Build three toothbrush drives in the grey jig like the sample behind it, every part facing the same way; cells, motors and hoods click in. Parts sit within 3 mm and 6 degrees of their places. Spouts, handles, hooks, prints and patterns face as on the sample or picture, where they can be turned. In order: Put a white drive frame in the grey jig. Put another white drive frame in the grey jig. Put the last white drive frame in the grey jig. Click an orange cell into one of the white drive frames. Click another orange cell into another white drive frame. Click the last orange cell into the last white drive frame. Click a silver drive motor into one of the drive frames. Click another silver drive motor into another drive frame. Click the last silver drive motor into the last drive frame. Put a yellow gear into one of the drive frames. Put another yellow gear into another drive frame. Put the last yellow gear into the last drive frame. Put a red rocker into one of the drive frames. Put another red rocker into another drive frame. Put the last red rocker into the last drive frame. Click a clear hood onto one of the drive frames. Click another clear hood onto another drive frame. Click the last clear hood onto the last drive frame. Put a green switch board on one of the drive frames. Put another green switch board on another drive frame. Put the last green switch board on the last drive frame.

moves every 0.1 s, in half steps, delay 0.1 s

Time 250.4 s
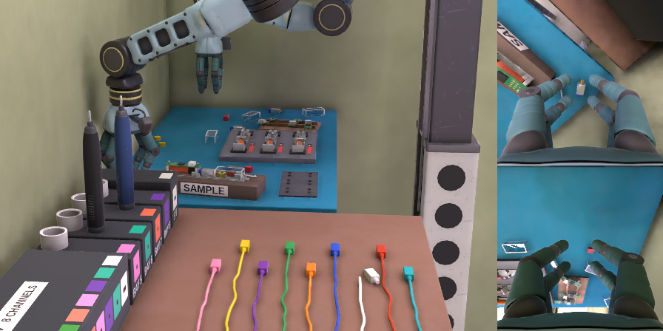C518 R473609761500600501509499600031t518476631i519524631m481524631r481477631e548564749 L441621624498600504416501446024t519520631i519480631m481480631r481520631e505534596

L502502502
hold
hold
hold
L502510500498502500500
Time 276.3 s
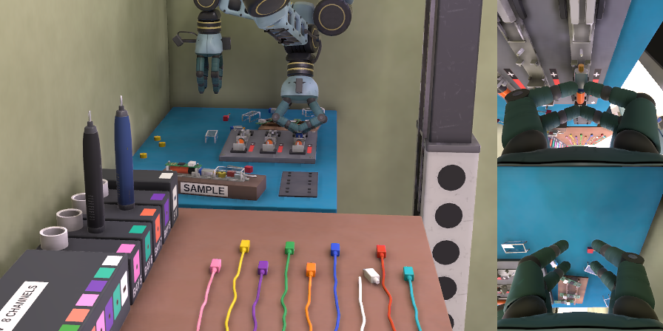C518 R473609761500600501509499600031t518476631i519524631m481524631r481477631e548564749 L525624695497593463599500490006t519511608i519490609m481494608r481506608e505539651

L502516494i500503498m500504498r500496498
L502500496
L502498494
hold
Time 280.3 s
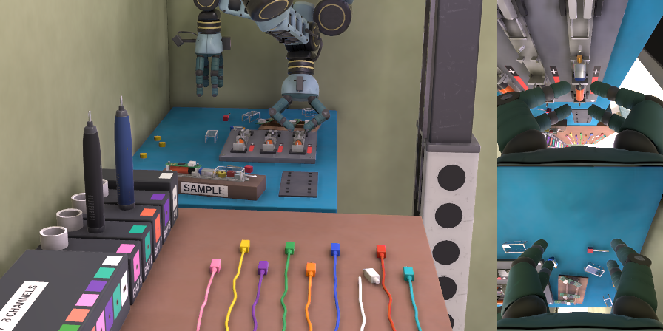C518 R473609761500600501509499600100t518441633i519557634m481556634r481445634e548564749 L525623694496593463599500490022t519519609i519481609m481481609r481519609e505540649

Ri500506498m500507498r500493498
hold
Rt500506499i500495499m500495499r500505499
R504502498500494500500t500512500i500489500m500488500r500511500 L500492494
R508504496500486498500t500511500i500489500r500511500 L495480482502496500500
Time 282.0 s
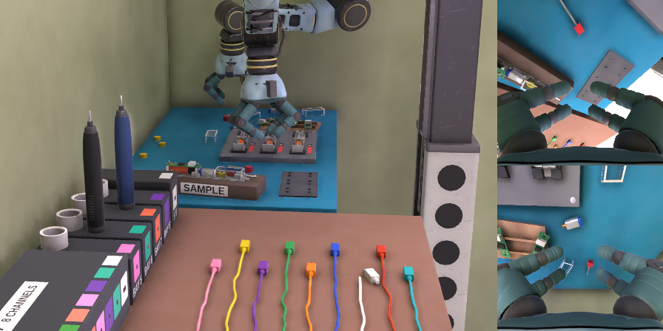C518 R489619747499598518400500494039t519473612i519528613m481528613r481473613e559562769 L503612635504600494589499546022t519519609i519481609m481481609r481519609e516515574

R504534494500484500500t500504498i500494497m500493497r500506497 L473514427508478508500
R502524498t500499500i500500499m500500499r500499499 L484510459
R502514502r500498500 L493506482
R502508502 L500502494500498500500
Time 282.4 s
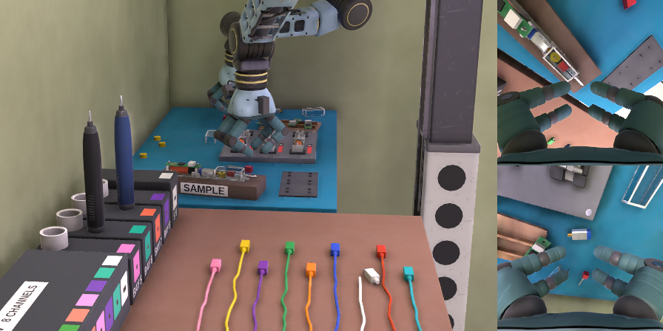C518 R489625746497598518402500483034t519475611i519525611m481525611r481475611e560562769 L499615622500600500583500556022t519519609i519481609m481481609r481519609e523512568

hold
L502502500
hold
hold
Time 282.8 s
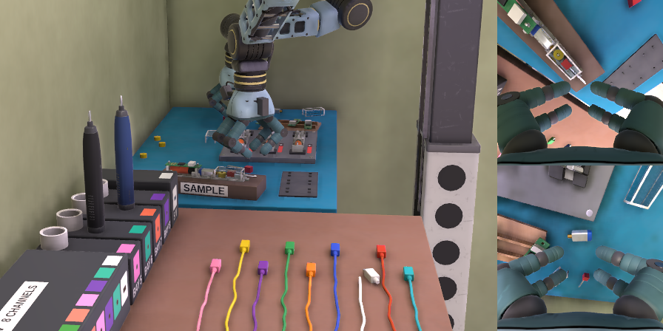C518 R490625746497598518401500483037t519473611i519527611m481527611r481473611e560562769 L498615622500600500582500557022t519519609i519481609m481481609r481519609e523512568

hold
hold
L500502502
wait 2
L502502502
hold
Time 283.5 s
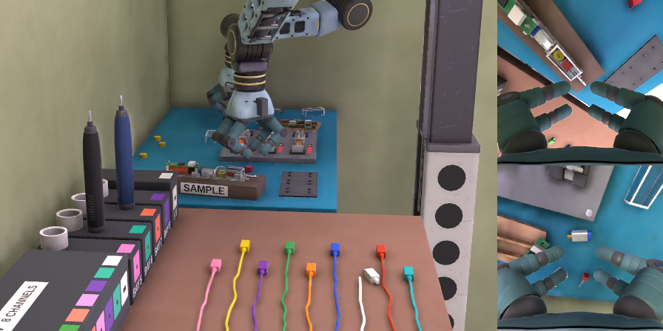C518 R489625746497598518401500483037t519473611i519527611m481527611r481473611e560562769 L498615622500600500582500557022t519519609i519481609m481481609r481519609e523512568

hold
R502510500
R502520500
R502532498
R502540498
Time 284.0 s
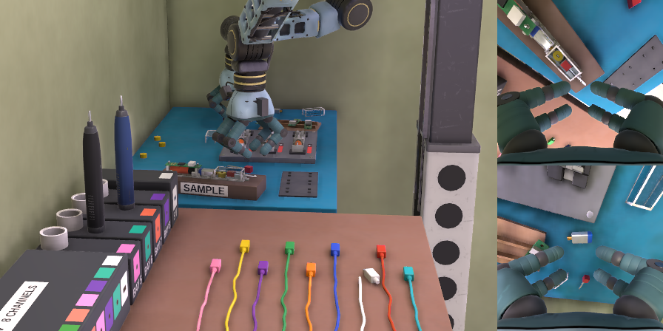C518 R490627746497598518401500483037t519473611i519527611m481527611r481473611e560562769 L498615622500600500582500557022t519519609i519481609m481481609r481519609e523512568

R502534500
R502524500
R502514500
hold
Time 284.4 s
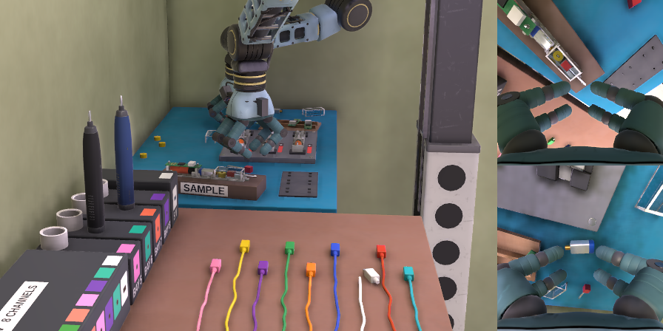C518 R490632746497598518401500483037t519473611i519527611m481527611r481473611e559562767 L498615622500600500582500557022t519519609i519481609m481481609r481519609e523512568

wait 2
Rt500503498i500497498m500497498r500503498
hold
Rt500503498
Rt500503499i500497499m500497499r500503499
Rt500504499i500495499m500496499r500504499
Rt500500499i500499499m500499499r500501499
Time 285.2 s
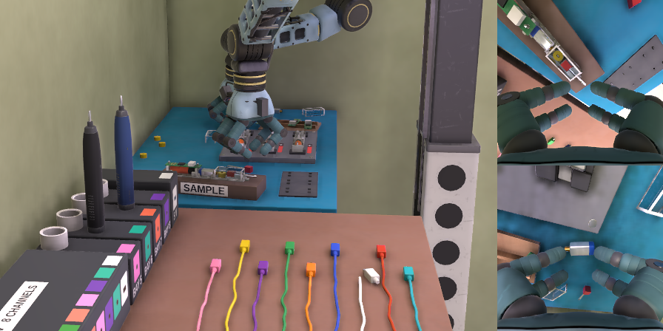C518 R490633746497598518401500483031t519476609i519524609m481524610r481476610e559562767 L498615622500600500582500557022t519519609i519481609m481481609r481519609e523512568

Rt500501499i500497498m500497498r500503498
Rt500501499
Rt500502500i500497499m500497499r500503499
hold
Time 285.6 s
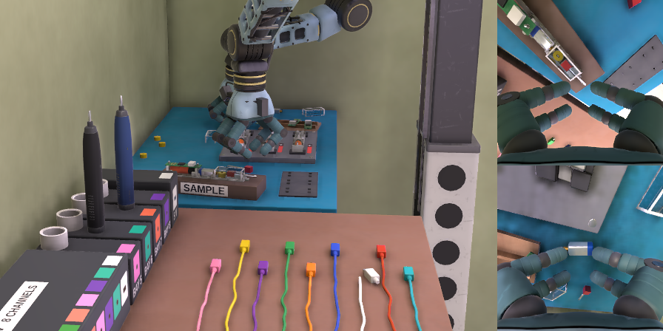C518 R490633746497598518401500483027t519478608i519521608m481520608r481480608e559562767 L498615622500600500582500557022t519519609i519481609m481481609r481519609e523512568

Rt500502500
Rt500503499i500497499m500499500r500501500
Rm500499500r500501500
hold
R500502502r500501500
R496502506
R492500510
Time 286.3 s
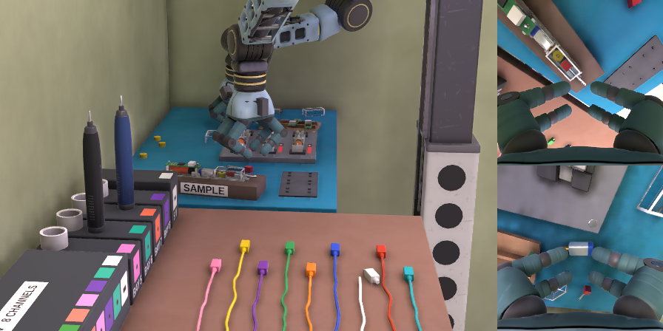C518 R490633746497598518401500483027t519478609i519521608m481518607r481482607e559562767 L498615622500600500582500557022t519519609i519481609m481481609r481519609e523512568

R487500519
R483502523t500503499i500497500m500499500
R481502525r500501500
R483502523
